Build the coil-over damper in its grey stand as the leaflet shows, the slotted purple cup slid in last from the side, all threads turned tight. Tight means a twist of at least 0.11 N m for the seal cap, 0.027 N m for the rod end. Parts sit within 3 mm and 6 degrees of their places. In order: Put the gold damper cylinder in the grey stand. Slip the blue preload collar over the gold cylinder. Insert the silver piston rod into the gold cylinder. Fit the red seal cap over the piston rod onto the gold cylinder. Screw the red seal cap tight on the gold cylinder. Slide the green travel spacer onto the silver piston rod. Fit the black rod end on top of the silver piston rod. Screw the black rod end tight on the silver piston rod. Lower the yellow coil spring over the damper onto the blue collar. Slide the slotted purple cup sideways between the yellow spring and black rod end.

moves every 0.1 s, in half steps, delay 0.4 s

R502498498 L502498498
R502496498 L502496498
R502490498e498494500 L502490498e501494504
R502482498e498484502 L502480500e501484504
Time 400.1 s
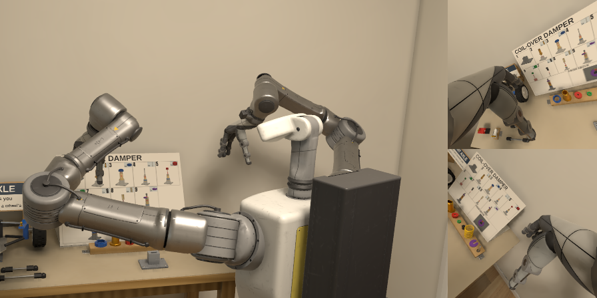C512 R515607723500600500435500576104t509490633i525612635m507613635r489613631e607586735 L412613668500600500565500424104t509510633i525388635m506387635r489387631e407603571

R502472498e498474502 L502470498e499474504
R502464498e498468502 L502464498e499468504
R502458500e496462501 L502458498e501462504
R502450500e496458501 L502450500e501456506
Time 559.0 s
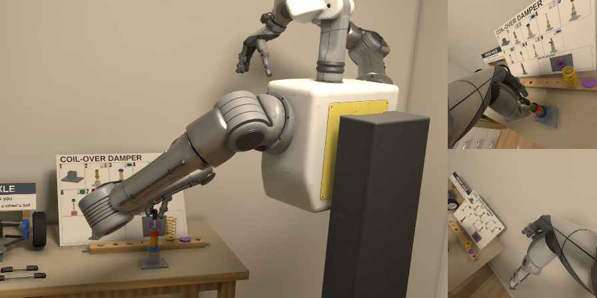C512 R526536719500600500435500576104t509490633i525612635m507613635r489613631e618515731 L459640670500600501585500447021t516468634i526431635m507431635r489456571e439610580

L500498498500522500500t501495500i500505500m500505500
L500500498500544500500t500500499i500500499
L499502496500576500500t501492497i499504498m500503498r500500499
L497504496500596500500t502485495i498507498m500505497r500500497
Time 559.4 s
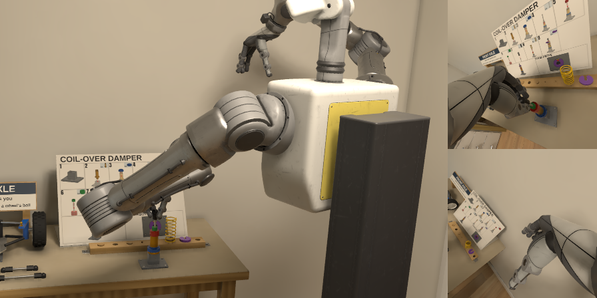C512 R526536719500600500435500576104t509490633i525612635m507613635r489613631e618515731 L459640670500600500581500441008t516462635i526437636m507438636r489456571e438609578

L497502496500604500500t502481493i498509497m500506496
L499502496502604498500t502482494r500500497
L499504496501604496500t501483494i498510496r500500497
L498504498500604498500t501484495r500500497
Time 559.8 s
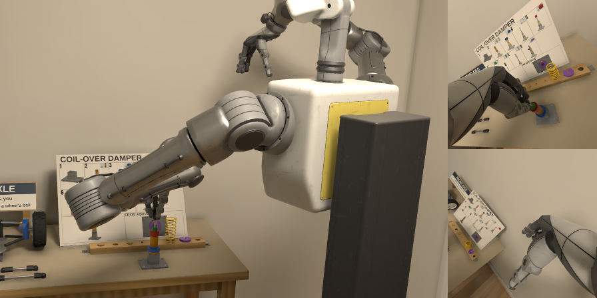C512 R526536719500600500435500576104t509490633i525612635m507613635r489613631e618515731 L459641670499600499552500414006t517461634i526438635m507440635r489456571e433603571

L496502499500604498500t501484494r500500497
L496504499500602498500t501483494m499505498r500499497
L498504500500602498500t501483494r500499497
L502502500498604498500t501484494r500499497
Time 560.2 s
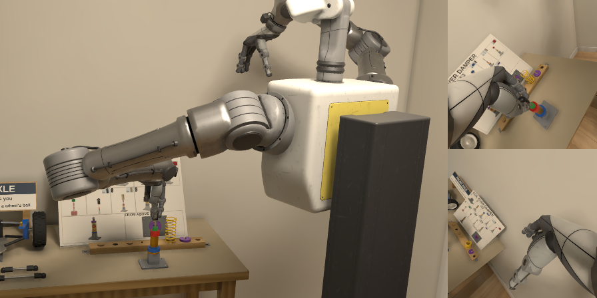C512 R526536719500600500435500576104t509490633i525612635m507613635r489613631e618515731 L458641670498600500469499405005t517460634i526438635m507441634r489456566e421579564

L504502499498606498500t501484495
L504502499498606498500t501485495i498511496m500504499r500499498
L502502500498606498500t501485495r499498499
L504504499496604501500t501485495
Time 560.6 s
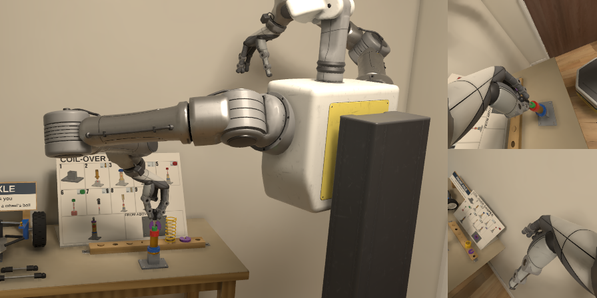C512 R526536719500600500435500576104t509490633i525612635m507613635r489613631e618515731 L457641671498600501418499443004t517459634i526437635m506441634r489455563e418565574

L504504499496604503500t501485494
L504502497498578502500t500486495i497511496
L501502496498538500500t500487495m501503499
Lt500487495
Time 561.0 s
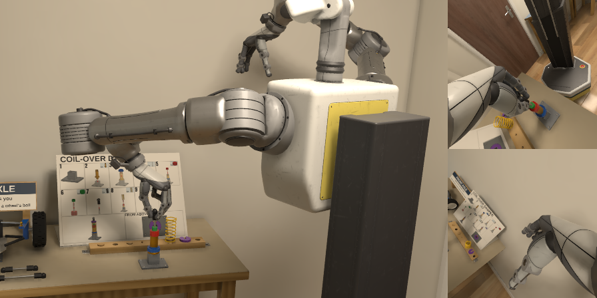C512 R526536719500600500435500576104t509490633i525612635m507613635r489613631e618515731 L458641671500600502403500525002t517458634i527438635m506442634r489453560e424568597

Lt500487495
L499498496500500500500t500487495m500502499
L500496498500496500500t500494498i498505498m500501499
L502492498498492502500t500501500i499500500m500501500
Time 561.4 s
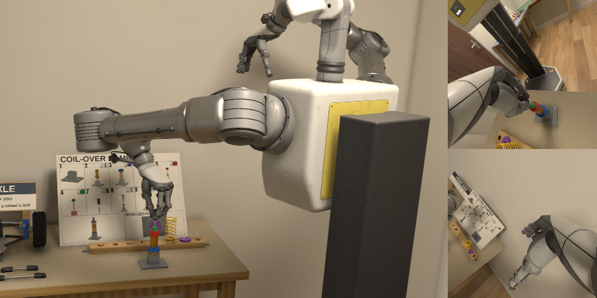C512 R526536719500600500435500576104t509490633i525612635m507613635r489613631e618515731 L458641671500600501418500557002t517457633i527437635m506442634r488453560e427569605

L501492496498484502500i500499500m500500499
L501494496498474500500m500499500
L501498496500450500500t500501500i500500499
L499498496500422500500i500499500m500498501e477502437
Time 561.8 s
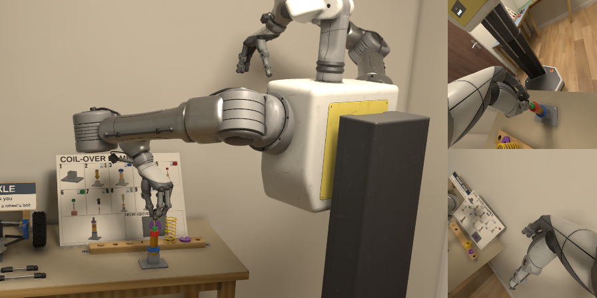C512 R526536719500600500435500576104t509490633i525612635m507613635r489613631e618515731 L458641671500600501416500554004t517458634i526436636m506441634r488453560e427569605

L499498494502404500500t499506500i500495500m500493501r500501501
L499498494502398500500t499508500i499493500m501488501r500502505e473494409
L499498494502396498500i499495499r501503507
L499500496502396498500i499499500m500496501r501502507
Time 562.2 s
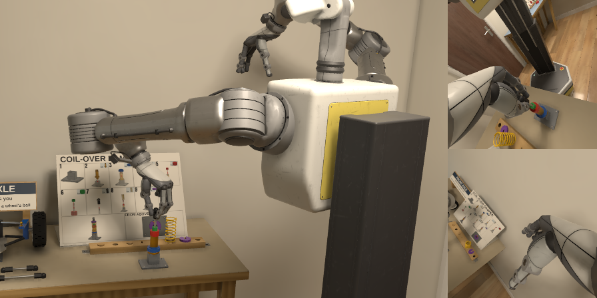C512 R526536719500600500435500576104t509490633i525612635m507613635r489613631e618515731 L458640671499600500402499521006t517460634i527435635m506440634r488453560e424569597

L501500496502398500500r500501505
L505498495504404499500m500501500r500500504e500530427
L507496495504404499500t500501501e512572432
L505500495504400499500e526602444
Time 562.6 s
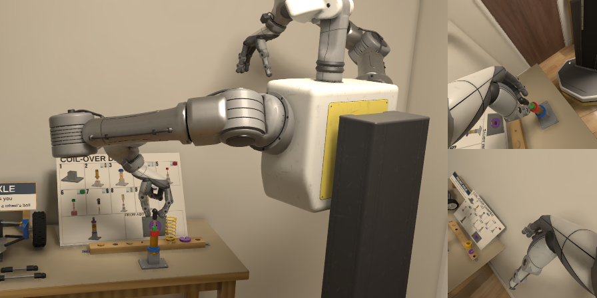C512 R526536719500600500435500576104t509490633i525612635m507613635r489613631e618515731 L457640670499600499414499449023t516468634i526429635m507429635r489456567e419567578

L504500497504398499500
L504498499502396502500
L504498501502396502500
L504498501502396502500
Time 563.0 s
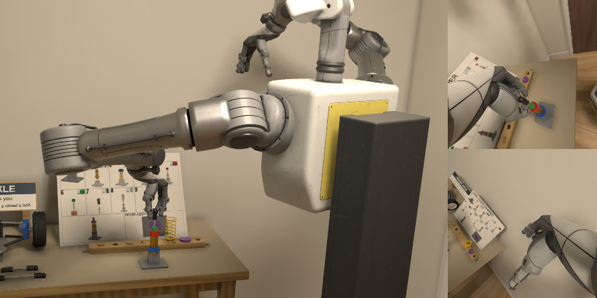C512 R526536719500600500435500576104t509490633i525612635m507613635r489613631e618515731 L458640670500600499469499405023t515469634i526429636m507430635r489456571e421578564

L504500499500396502500e554582569
L504500499498394502500e553566587
L504498499499414504500
L504498499499454504500
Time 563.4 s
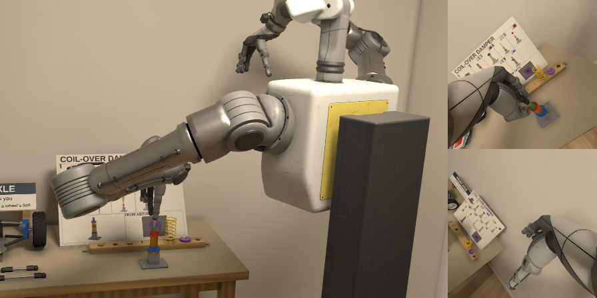C512 R526536719500600500435500576104t509490633i525612635m507613635r489613631e618515731 L458640670501600500542500409023t515469635i526429636m507430635r489456571e430599566

hold
hold
hold
hold
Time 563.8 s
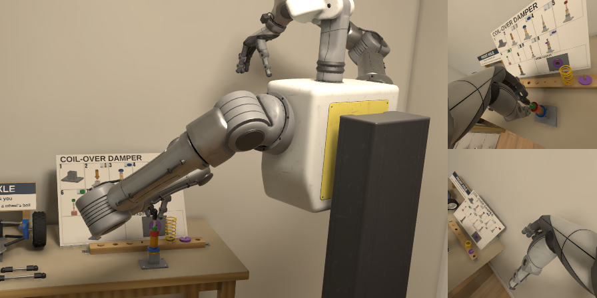C512 R526536719500600500435500576104t509490633i525612635m507613635r489613631e618515731 L459640670501600501585500447023t515469635i526429636m507430635r489456571e439610579

Lt500498500i500502500m500501500
L502498500500502500500t501494500i500505500m500505500
L502500502500506500500i500506500
L500500500500508500500t501495500i500506500m500505500
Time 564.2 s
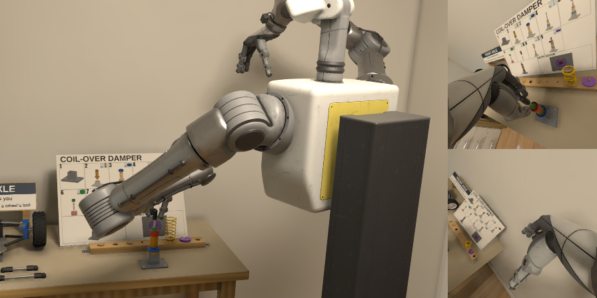C512 R526536719500600500435500576104t509490633i525612635m507613635r489613631e618515731 L459640670500600500585500447023t515469635i526429636m507430635r489456571e439610580

L500498498500510500500t501495500i500506500m500505500
L499498496502516500500t501495500i500506500m500505500
L499500496502526500500t500500499m500505500
L499502496500552500500t501493497i499503498m500502498
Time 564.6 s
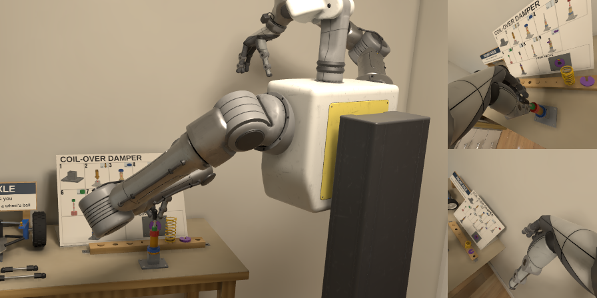C512 R526536719500600500435500576104t509490633i525612635m507613635r489613631e618515731 L459640671500600500583500445013t516463635i526435636m507435635r489456571e439610580

L500504498500580500500t501486495i498505497m500504497r500500497
L499504496500596500500t502480494i498507497m500505497
L499502494500600498500t502483494i498509497m499506497r500500497
L499502496500600498500t501485495r500500497
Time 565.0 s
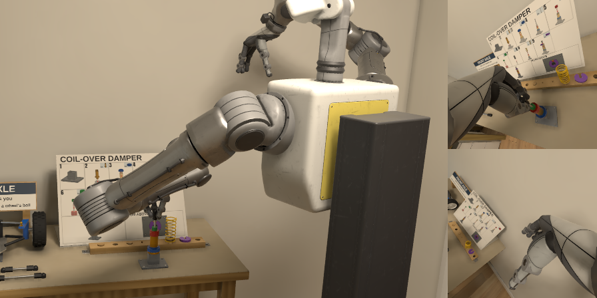C512 R526536719500600500435500576104t509490633i525612635m507613635r489613631e618515731 L459640671500600500573501432007t516463635i526439636m507439636r489456571e437608577

L498504498502600498500t501486495m500507497r500500497
L498504498502600498500t501487495r500500497
L496504499499598496500t500487495r500499497
L496504499498598498500t500487496r500499497
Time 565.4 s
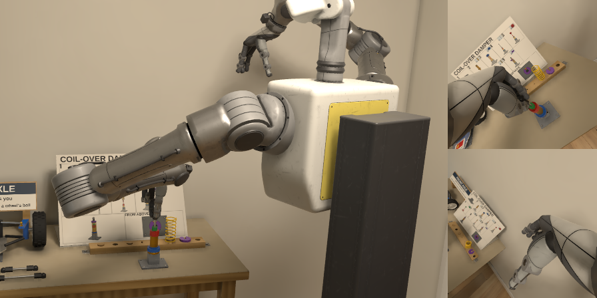C512 R526536719500600500435500576104t509490633i525612635m507613635r489613631e618515731 L459641670499600499504499400003t517458633i526439635m506439634r489456567e425590564

L498502500498598498500t500487496r500499497
L502502500498600498500t500487496
L504502499498598498500t500486495r500499498
L504502499498584498500t500486495
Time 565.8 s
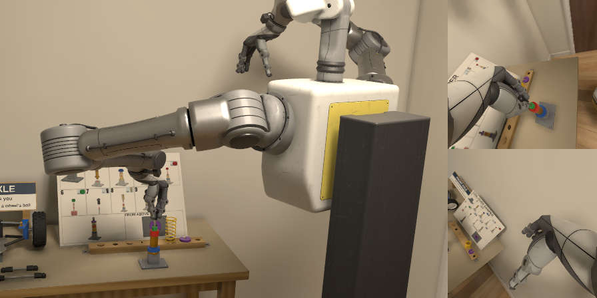C512 R526536719500600500435500576104t509490633i525612635m507613635r489613631e618515731 L458641671498600500437499422003t517458633i526439635m506439634r489455563e418568570

L504504499498566498500t500486495r500498499
L504504497498538498500t500487495
Lt500487495
L501502496498504500500t499487495
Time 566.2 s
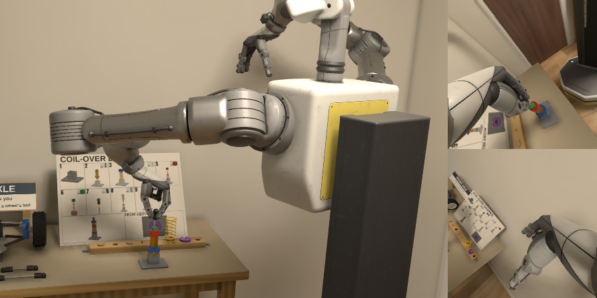C512 R526536719500600500435500576104t509490633i525612635m507613635r489613631e618515731 L458641671499600501402500478003t517458634i526439635m506439634r489454561e420566585

Lt499487495
L502504498t499487495
Lt499486495i498510496
L502506498498502500500t499485494m500507497
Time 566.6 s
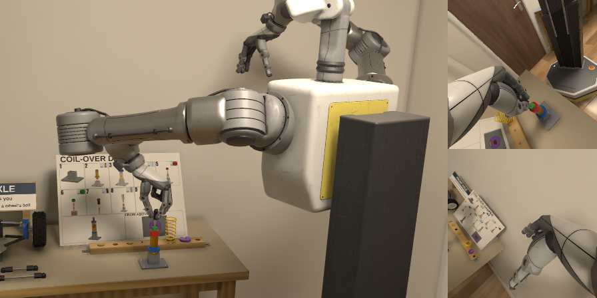C512 R526536719500600500435500576104t509490633i525612635m507613635r489613631e618515731 L458641671500600501400500495003t517458633i526439635m506439634r489453560e421567590

L502508498498504500500t499485494
L502510498500506500500t499485494
L502510498500508500500t499484495
L499510496498516500500t499484495
L500512498498526502500t499484495
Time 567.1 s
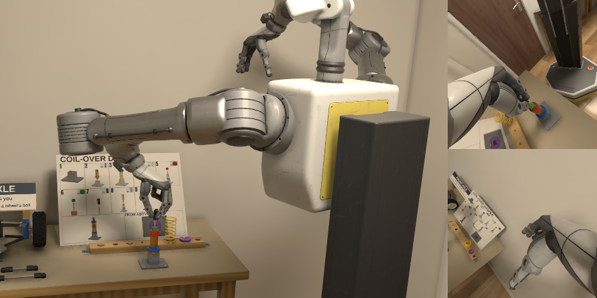C512 R526536719500600500435500576104t509490633i525612635m507613635r489613631e618515731 L458641671500600501400500496002t517458633i526440635m506439634r489453560e422568591

L502512498498550502500t499484494
L502512498498576502500t501483493i498508497
L502512500498590500500t501483494
L502512500498592502500t501484494
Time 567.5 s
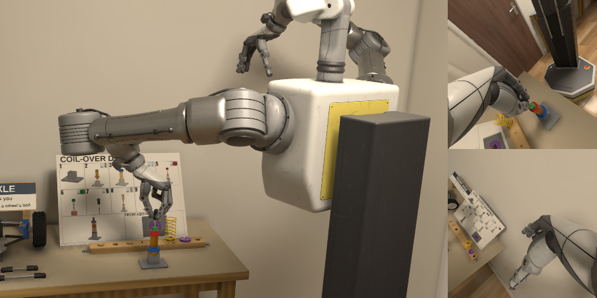C512 R526536719500600500435500576104t509490633i525612635m507613635r489613631e618515731 L458641671500600501400500505002t517458634i526440635m506439634r489453560e422568593

L502512498498592502500t501484494i497509497
L503512495498592502500t501484494
L503510495498580502500t501484494
L502512498498564502500t501484494
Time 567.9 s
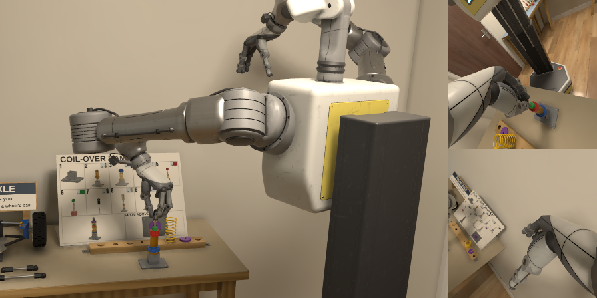C512 R526536719500600500435500576104t509490633i525612635m507613635r489613631e618515731 L458641672501600501417500555002t517458633i526439635m506440634r489453560e428569607

L499512496498548502500t501484494
L501510496498534502500t501484494
L501510496498520502500t501484494
Lt501484494
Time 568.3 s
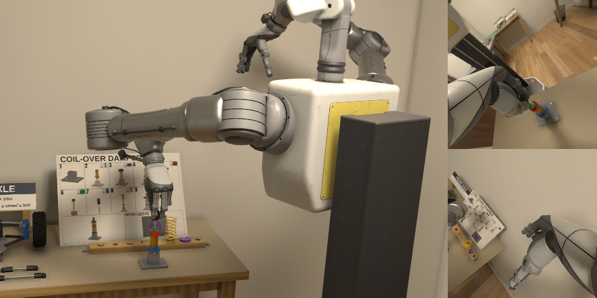C512 R526536719500600500435500576104t509490633i525612635m507613635r489613631e618515731 L458641672501600501463499593002t517457633i526439636m506440634r489453560e433569616

Lt501484494
Lt501484494
L500498498500500500500t501487495i498508497m500505498
L500498498500496500500t500495498i499503499m500502499
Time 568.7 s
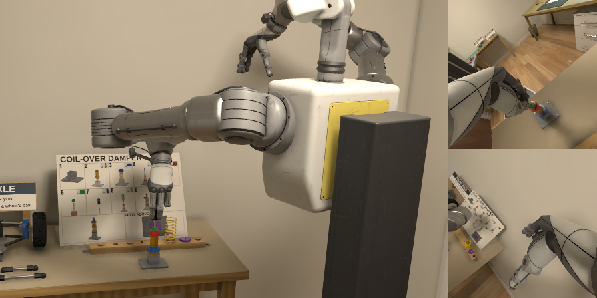C512 R526536719500600500435500576104t509490633i525612635m507613635r489613631e618515731 L458641672500600500483500599002t517457633i526439636m506440634r489453560e434569618

L499498496500492500500t500501500i500499500m500500499e501488506
Le499478504
L501496496i500499500m500499500
Lt500501500i500499500
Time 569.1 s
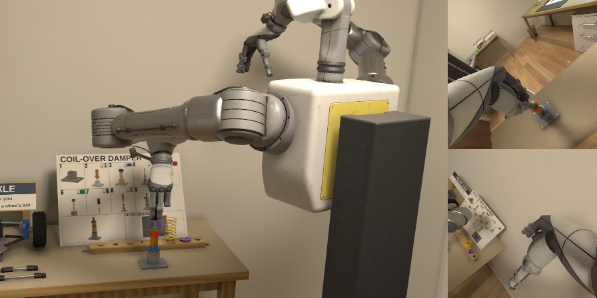C512 R526536719500600500435500576104t509490633i525612635m507613635r489613631e618515731 L458641672500600500483500599003t517457633i526439636m506439634r489453560e434569618

Lt500502500i500497500m500497500
Lt499507500i500492499m500493500r500501503
L499498496500498500500t498511500i500489499m501487501r500501505e503494508
L499496496500486500500t498513501i499489500m501487502r500501506e498480502
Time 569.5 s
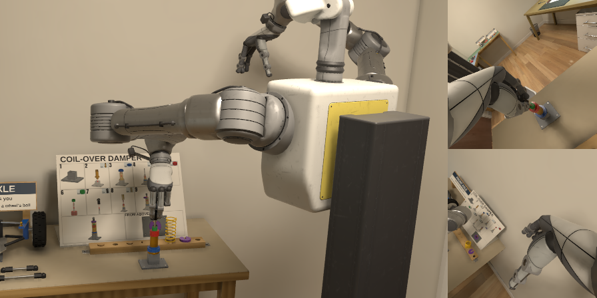C512 R526536719500600500435500576104t509490633i525612635m507613635r489613631e618515731 L458641671500600500480500598006t517459633i526437636m506438634r489453560e434565618

L500490498502472500500t498513500i499490500m500488501r500501506e494472499
L500484498502450500500t498512500i500491500m500490500r500502505e488478490
L501480496500432500500t499509500i500493500m500493500r500502504e482488474
L499476496500418500500m500497500e474494457
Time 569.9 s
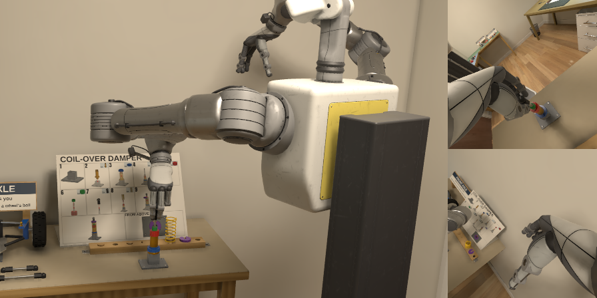C512 R526536719500600500435500576104t509490633i525612635m507613635r489613631e618515731 L458641671500600500478500598024t516468634i526427635m507428634r489454564e434563619

L499476496500412498500e470502446
L500474498502410498500r500500501e469508438
L500474500502410498500e468496430
L502476502502410498500
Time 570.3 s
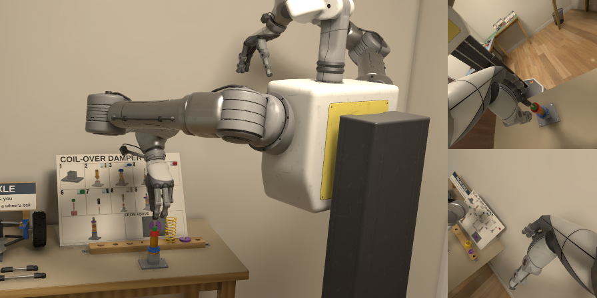C512 R526536719500600500435500576104t509490633i525612635m507613635r489613631e618515731 L459637672499600500442499581050t513482634i526416635m507416635r489456570e429559613

L503476508500410498500
L507478521502412498500
L511480537502414500500e486478462
L519486560502418500500e497480496
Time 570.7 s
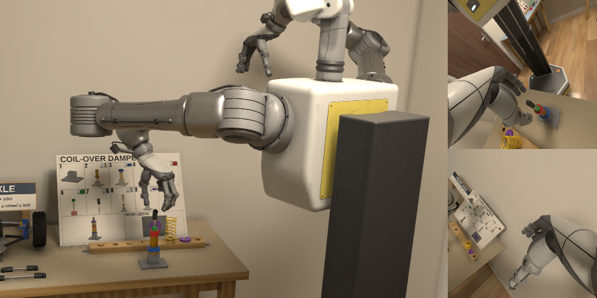C512 R526536719500600500435500576104t509490633i525612635m507613635r489613631e618515731 L458633672499600500407499537051t513483634i525416635m507415635r489456571e424559602

L527492585502422500500e508486529
L530500597502424500500e515490550
L531510599504424499500e518492554
L527530587504426499500e522524553
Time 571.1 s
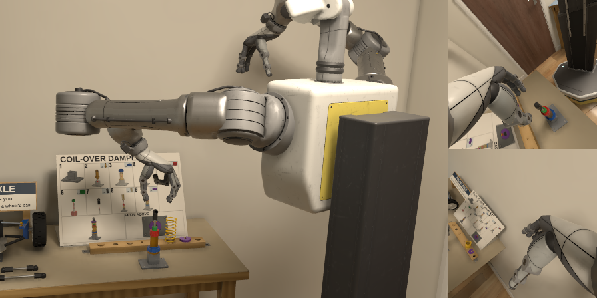C512 R526536719500600500435500576104t509490633i525612635m507613635r489613631e618515731 L460628678499600499406499466051t513483634i525416635m507415635r489456571e420554591

L523550572504428501500
L517572544504430501500
L511584521506432501500
L505572505506446501500
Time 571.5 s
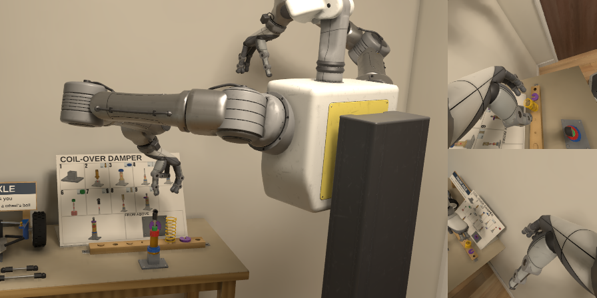C512 R526536719500600500435500576104t509490633i525612635m507613635r489613631e618515731 L465630698500600499438499421051t513483634i525416635m507415635r489456571e423553602

L502552500504462501500
L502528498502478502500
hold
hold
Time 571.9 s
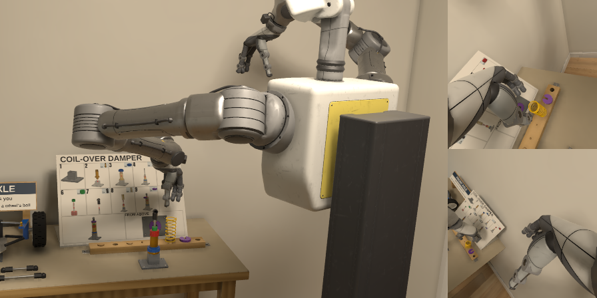C512 R526536719500600500435500576104t509490633i525612635m507613635r489613631e618514731 L468645707500600499483499401051t513483634i525416635m507415635r489456571e428575603

hold
hold
Le507530495
L502498498e520564485
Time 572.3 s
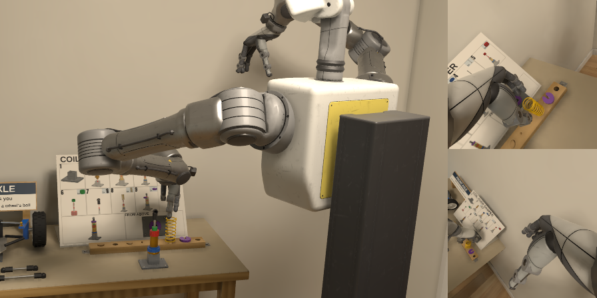C512 R526536719500600500435500576104t509490633i525612635m507613635r489613631e618514731 L468650707500600500496500400051t513483634i525416635m507415635r489456571e430581602

Le532582481
Le540582482
Le547584487
Le555584490
